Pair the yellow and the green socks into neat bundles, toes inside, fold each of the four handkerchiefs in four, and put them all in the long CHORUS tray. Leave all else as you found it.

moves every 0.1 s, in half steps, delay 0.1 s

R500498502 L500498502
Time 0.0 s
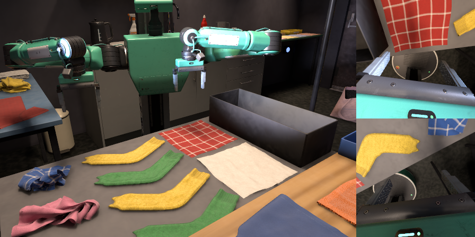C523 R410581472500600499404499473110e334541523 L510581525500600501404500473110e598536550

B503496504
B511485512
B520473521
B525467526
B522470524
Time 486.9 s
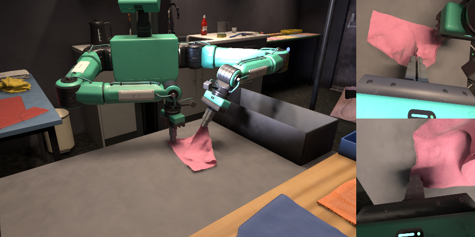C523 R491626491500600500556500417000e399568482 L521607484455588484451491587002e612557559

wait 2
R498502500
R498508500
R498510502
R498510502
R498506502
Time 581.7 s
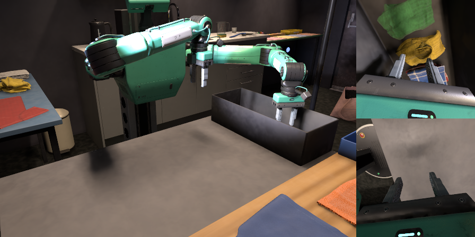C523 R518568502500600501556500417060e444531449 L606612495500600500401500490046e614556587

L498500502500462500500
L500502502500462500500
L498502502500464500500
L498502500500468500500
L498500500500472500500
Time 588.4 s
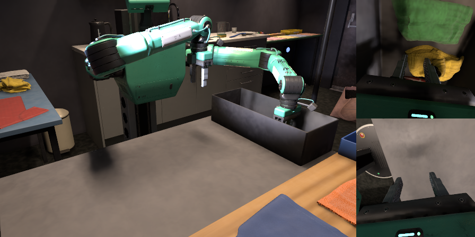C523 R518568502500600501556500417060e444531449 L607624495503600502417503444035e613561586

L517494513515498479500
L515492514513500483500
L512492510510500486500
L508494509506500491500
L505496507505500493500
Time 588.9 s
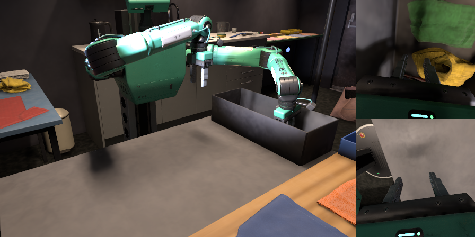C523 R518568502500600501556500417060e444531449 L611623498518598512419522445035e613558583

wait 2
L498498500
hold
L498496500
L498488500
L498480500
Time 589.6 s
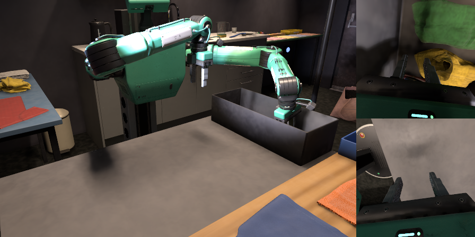C523 R518568502500600501556500417060e444531449 L613622498521597514420526446035e612558582

L496482501
hold
hold
hold
L492498491495500505534
L485498484492500512500e499500496
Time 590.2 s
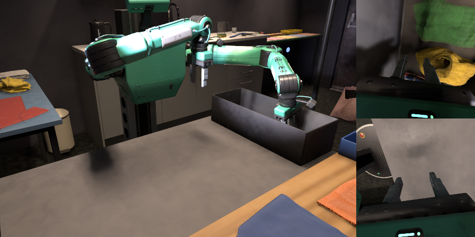C523 R518568502500600501556500417060e444531449 L612620498521597514420525446036e612557582

L482498481490500514500
L482498481490502514500
L488500488492502510500
L495498497497500505500
L498498500
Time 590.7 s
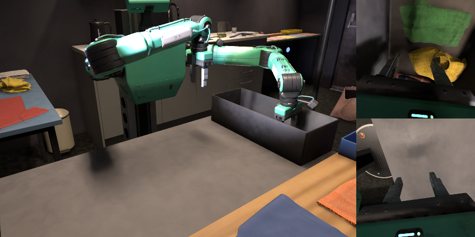C523 R518568502500600501556500417060e444531449 L609620494510599507417512445069e613558583

hold
hold
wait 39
L496496501500500500460
L489496498496500503460
L481496493495500507460
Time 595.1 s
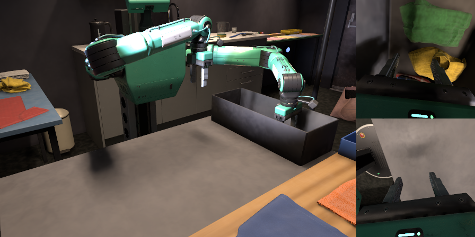C523 R518568502500600501556500417060e444531449 L609620494510599507418512445067e613558583

L474498492494500509473
L474498490494500509500
L474498492494500509500
L476496492494500509500
L485496495
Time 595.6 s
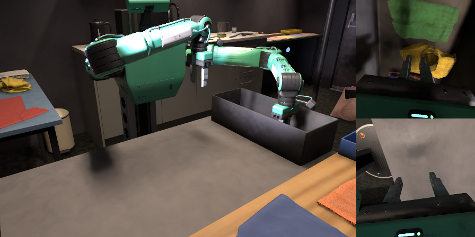C523 R518568502500600501556500417060e444531449 L604620492503600502417504444018e613559583

L494496499498500502500
hold
hold
hold
hold
L494500501495500507500
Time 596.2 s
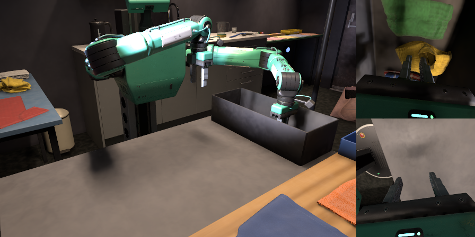C523 R518568502500600501556500417060e444531449 L602620491500600500417500444018e613560584

L490500502489500516500
L491502504485500521500
L494502501485500521500
L494504499485500519500
L496504501487500519500
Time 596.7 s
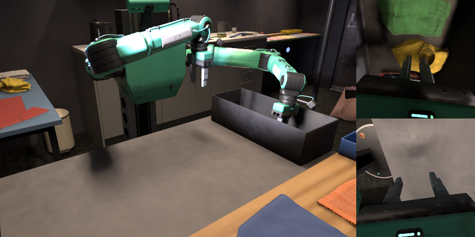C523 R518568502500600501556500417060e444531449 L601621492485598490418482445018e614563589

L496502501492500512500
hold
hold
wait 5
L498500500
L498504500e500496498
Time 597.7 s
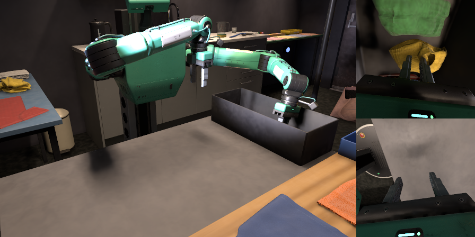C523 R518568502500600501556500417060e444531449 L600622492479597486420474446018e614565593

L496508501
L496506501
L496506501
L498506500
L498506500502500500500
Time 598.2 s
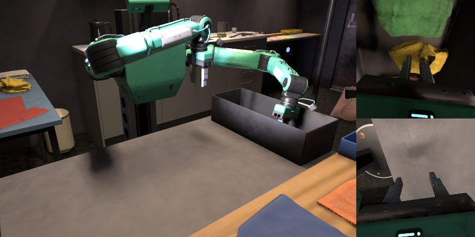C523 R518568502500600501556500417060e444531449 L600624491479597485420474446018e614565593

L498506500
hold
hold
L496500503500500498522
L496500503499500496500
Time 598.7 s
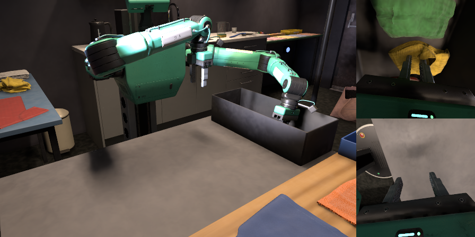C523 R518568502500600501556500417060e444531449 L600625491479597486420475446018e614566592

hold
hold
hold
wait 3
L500502500507500493519
L500502500510500488500
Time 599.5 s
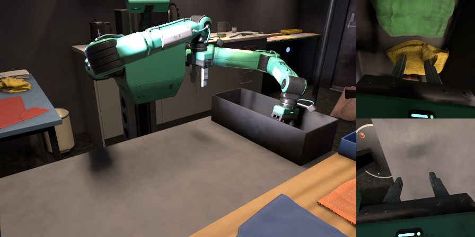C523 R518568502500600501556500417060e444531449 L600625492481597486419476446039e614565592

L498502500508500490500
L498500500
hold
hold
hold
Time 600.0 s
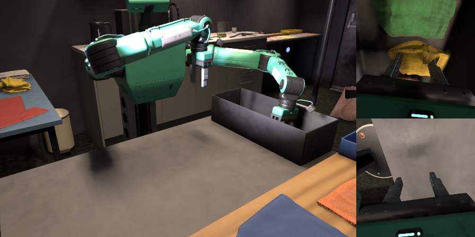C523 R518568502500600501556500417060e444531449 L600625491486599491418483445058e614564589

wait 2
L498500500503500495516
L496502501505500493500
hold
L498500500502500498500
L498498500
hold
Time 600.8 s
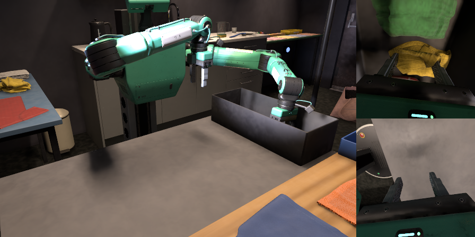C523 R518568502500600501556500417060e444531449 L600625491489599493418487445074e613564588

hold
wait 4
L494500499500500498510
L489500496
hold
hold
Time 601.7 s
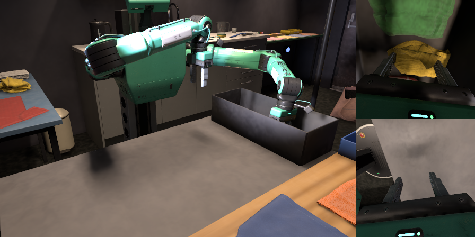C523 R518568502500600501556500417060e444531449 L599625491490599493418487445083e613564588

hold
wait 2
L498488500
L498478500502500498500
L498464500
L498456500502500498500
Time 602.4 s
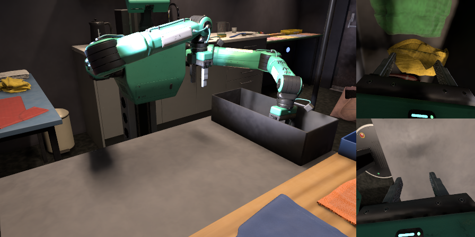C523 R518568502500600501556500417060e444531449 L599622491490599494418489445084e613563587

L498456502502500498500
L499462504503500495500
L499472504
L498480502502500498500
L498488502
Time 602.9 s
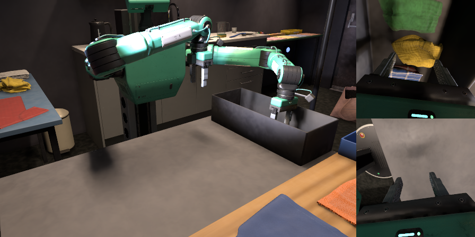C523 R518568502500600501556500417060e444531449 L599614491493600495417491444084e613559587

Le499494496
hold
hold
L498502500498500502460
L498504498498500502460
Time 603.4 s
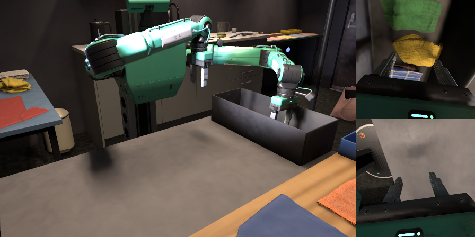C523 R518568502500600501556500417060e444531449 L599613491493600495417492444082e613558587

L498506498496500503460
L495506497496500503461
L498506498497500505500
L498506498
L498502498498500502500
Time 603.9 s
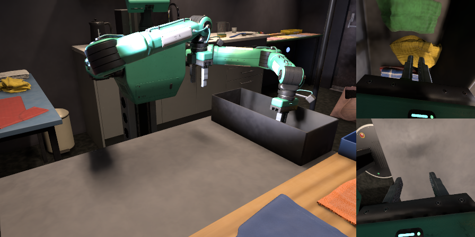C523 R518568502500600501556500417060e444531449 L599615491489599493418487445012e614560587

hold
L498498500
hold
hold
L496500499
L493504495498500502500
